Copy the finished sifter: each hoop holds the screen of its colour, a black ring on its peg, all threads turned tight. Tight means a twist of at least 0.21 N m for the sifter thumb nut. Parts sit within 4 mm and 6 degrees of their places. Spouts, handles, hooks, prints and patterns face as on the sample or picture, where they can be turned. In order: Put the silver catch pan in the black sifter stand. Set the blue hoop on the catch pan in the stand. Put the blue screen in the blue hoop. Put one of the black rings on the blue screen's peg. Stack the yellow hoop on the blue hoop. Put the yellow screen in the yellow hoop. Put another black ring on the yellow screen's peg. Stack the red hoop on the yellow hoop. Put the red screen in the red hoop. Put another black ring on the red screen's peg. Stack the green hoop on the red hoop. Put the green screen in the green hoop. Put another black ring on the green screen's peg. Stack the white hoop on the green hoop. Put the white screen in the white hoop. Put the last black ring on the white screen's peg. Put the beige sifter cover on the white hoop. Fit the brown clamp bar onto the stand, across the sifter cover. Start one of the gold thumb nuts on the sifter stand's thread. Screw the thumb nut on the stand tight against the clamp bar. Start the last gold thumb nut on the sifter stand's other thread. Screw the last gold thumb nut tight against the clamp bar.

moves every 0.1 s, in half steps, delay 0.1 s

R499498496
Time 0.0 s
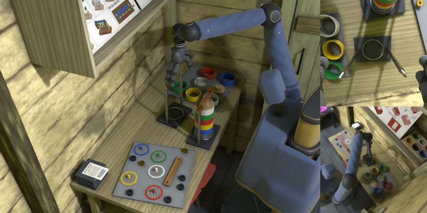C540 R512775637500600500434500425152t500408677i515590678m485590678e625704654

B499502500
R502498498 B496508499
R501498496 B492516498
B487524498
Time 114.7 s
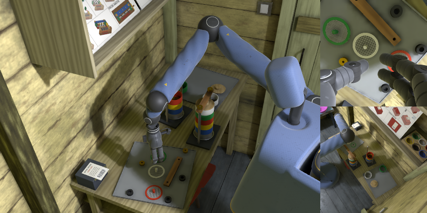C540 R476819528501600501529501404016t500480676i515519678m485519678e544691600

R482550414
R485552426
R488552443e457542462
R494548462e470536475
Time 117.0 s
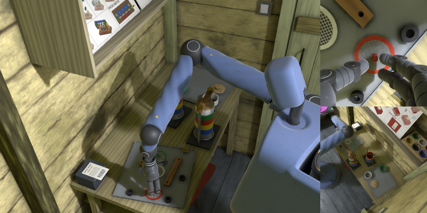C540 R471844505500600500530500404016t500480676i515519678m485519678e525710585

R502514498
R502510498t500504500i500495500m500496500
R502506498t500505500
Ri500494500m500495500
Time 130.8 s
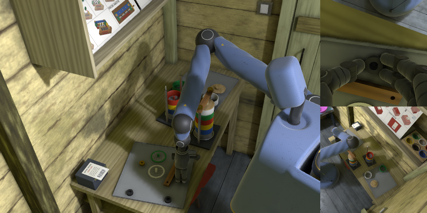C540 R508850526500600501483501402025t500473677i515520678m485521678e544711611

Rt500504499i500499499m500499499
Rt500507498i500498499m500498499
hold
R499502496i500497499m500497499
R501488496e509490506
R500468498
R499440506498498500500
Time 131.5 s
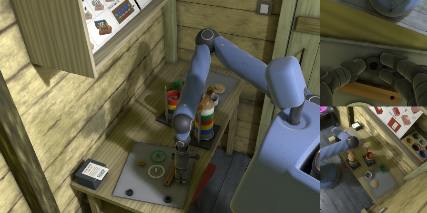C540 R508849526500600500483501402024t500474676i515520678m485521678e544710611

R499418516500496500500i500496499
R501410533500494500500e555436519
R497410547500492500500e569434529
R494414560500492500500e579440535
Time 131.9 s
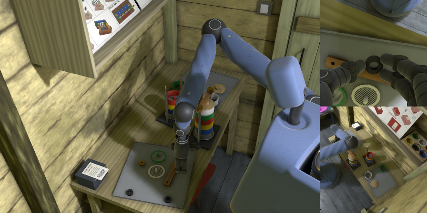C540 R508833530500600500485500401024t500474676i515520678m485521678e554698614

R493418567500490498500e578448531
R494420569500490498500e577452527
R496420568502490500500e574454524
R496420568502490500500e573456518
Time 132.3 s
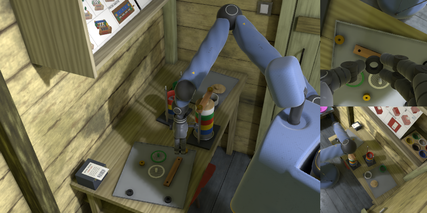C540 R507815545500600499493499400024t500474676i515520678m485521678e571685621

R496422568502490500500e570460514
R496422570502490500500e568462511
R494422573502488500500e565464509
R493428577502488500500e560468506
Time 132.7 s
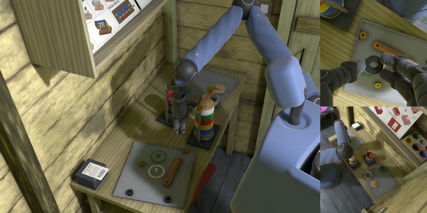C540 R507797561500600499501499400024t500474676i515520678m485521678e588675624

R494434579502490500500e554474505
R495442585502490500500e548480506
R494448591502488500500e544484505
R495458595502488500500e538488505
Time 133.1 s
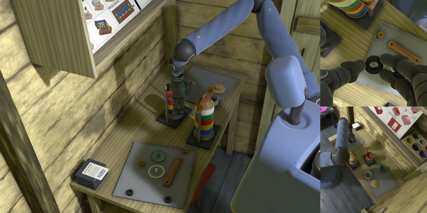C540 R506782579500600499509499400024t500474676i515520678m485521678e601669625

R495468597502490500500e531494504
R494476599502490500500e524500505
R495486603504490499500e516504507
R493492604504490499500e510506508
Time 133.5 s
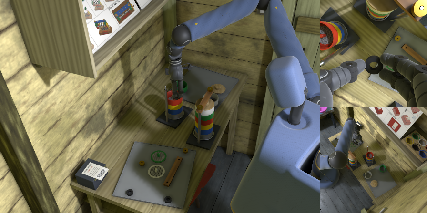C540 R505775601500600499518499402024t500474676i515520678m485521678e609667627

R492496602502490500500e506508509
R495502603502492500500e502510508
R496508601504492501500
R495522597504494501500
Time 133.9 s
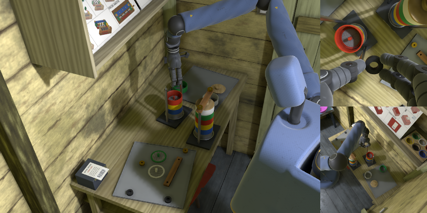C540 R503775625500600498525498403024t500474676i515520678m485521678e611668628

R495540585502496500500
R496568558502498500500
R497588527e485548526
R499594506e487548525
